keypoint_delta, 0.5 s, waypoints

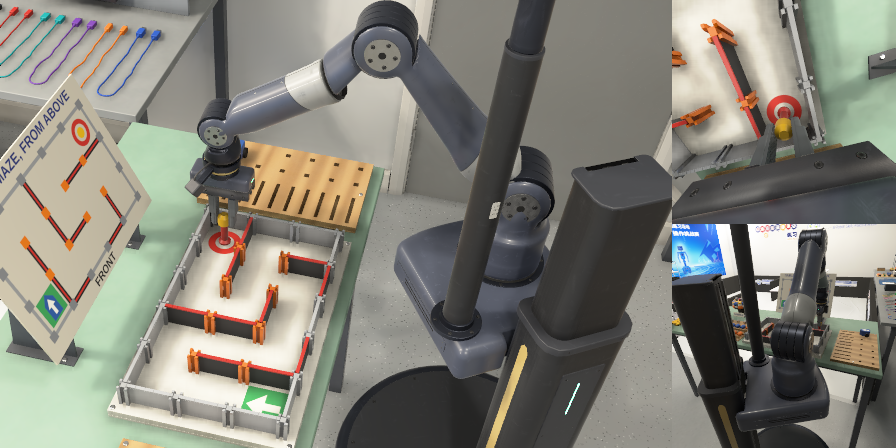R -141 1099 1175, 0 100 0, -98 0 21, 23. Base. Camera 1168, 5 68 73, 100 -7 0

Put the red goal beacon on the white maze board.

R500506500514500496486500504 B500500500
